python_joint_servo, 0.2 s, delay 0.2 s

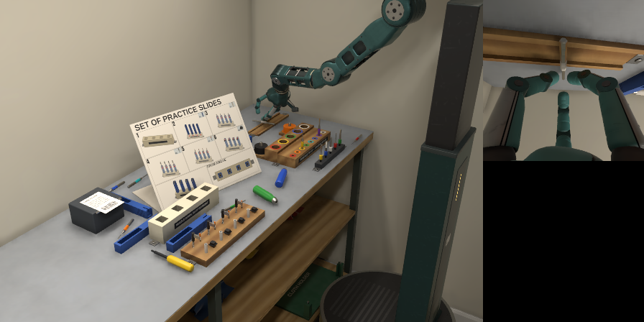R joints 9 37 46 -32 -65 -58, 669 -126 47, 55 8 -83, 28 92 28, 23, tips 0 -16 153, 13 8 152, -24 14 153. Torso joints 804. Base. Camera -468 1647 922, 51 -72 -46, -82 -57 -2
arm.servo_j([0.163, 0.644, 0.799, -0.562, -1.134, -1.014])
arm.gripper.move(0.023)
arm.move_thumb(0.000, -0.016, 0.153)
arm.move_index(0.013, 0.008, 0.152)
arm.move_middle(-0.024, 0.014, 0.153)
torso.move(0.804)
base.move(0.000, 0.000, 0.000)

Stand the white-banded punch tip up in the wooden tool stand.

arm.servo_j([0.164, 0.663, 0.718, -0.578, -1.081, -0.975])
arm.move_index(0.014, 0.008, 0.152)
